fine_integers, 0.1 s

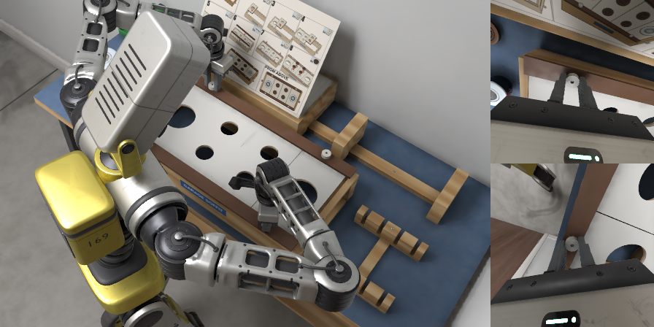R 317 -153 976, 0 0 -100, 61 79 0, 23. L 446 316 975, 0 0 -100, 38 -93 0, 24. Base. Camera -150 -693 2208, 34 47 -81, 84 -55 3
31710,-15303,97553,-10178,-29719,-9,2324,44597,31564,97525,30808,6080,-43,2365,0,0,0

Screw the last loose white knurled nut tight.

31709,-15310,97472,-16603,-26669,-9,34,44597,31563,97425,31393,-1006,-47,17,1,0,-3
